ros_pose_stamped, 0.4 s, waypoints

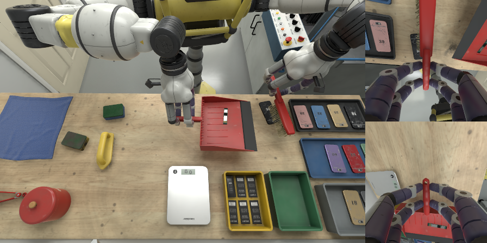R 677 -183 119, 29 11 -95, -93 24 -26, 15, tips 29 -20 234, 29 21 234, -29 21 234, -29 -20 234. L 597 230 157, -16 -9 -98, -2 -100 9, 16, tips 29 20 233, 29 -21 234, -29 -21 234, -29 21 233. Camera 989 -240 784, -41 6 -91, 14 99 1
right_pose: {position: {x: 0.6769, y: -0.1831, z: 0.1191}, orientation: {x: -0.614, y: 0.774, z: -0.050, w: 0.150}}
right_gripper: {position: 0.0154}
right_thumb: {thumb_x: 0.0295, thumb_y: -0.0201, thumb_z: 0.2336}
right_index: {index_x: 0.0295, index_y: 0.0210, index_z: 0.2340}
right_middle: {middle_x: -0.0295, middle_y: 0.0211, middle_z: 0.2341}
right_ring: {ring_x: -0.0295, ring_y: -0.0199, ring_z: 0.2336}
left_pose: {position: {x: 0.5973, y: 0.2297, z: 0.1566}, orientation: {x: 0.996, y: -0.012, z: -0.080, w: 0.046}}
left_gripper: {position: 0.0158}
left_thumb: {thumb_x: 0.0295, thumb_y: 0.0202, thumb_z: 0.2330}
left_index: {index_x: 0.0295, index_y: -0.0212, index_z: 0.2337}
left_middle: {middle_x: -0.0295, middle_y: -0.0205, middle_z: 0.2339}
left_ring: {ring_x: -0.0295, ring_y: 0.0208, ring_z: 0.2335}

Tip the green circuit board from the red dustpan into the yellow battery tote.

right_pose: {position: {x: 0.7696, y: -0.1773, z: 0.1445}, orientation: {x: -0.574, y: 0.764, z: -0.088, w: 0.282}}
right_gripper: {position: 0.0008}
right_thumb: {thumb_x: 0.0295, thumb_y: 0.0036, thumb_z: 0.2231}
right_index: {index_x: 0.0295, index_y: -0.0174, index_z: 0.2147}
right_middle: {middle_x: -0.0295, middle_y: -0.0173, middle_z: 0.2147}
right_ring: {ring_x: -0.0295, ring_y: 0.0142, ring_z: 0.2174}
left_pose: {position: {x: 0.5978, y: 0.2298, z: 0.1572}, orientation: {x: 0.996, y: -0.013, z: -0.077, w: 0.046}}
left_gripper: {position: 0.0011}
left_thumb: {thumb_x: 0.0294, thumb_y: -0.0016, thumb_z: 0.2235}
left_index: {index_x: 0.0295, index_y: 0.0166, index_z: 0.2146}
left_middle: {middle_x: -0.0295, middle_y: 0.0170, middle_z: 0.2142}
left_ring: {ring_x: -0.0295, ring_y: -0.0134, ring_z: 0.2182}
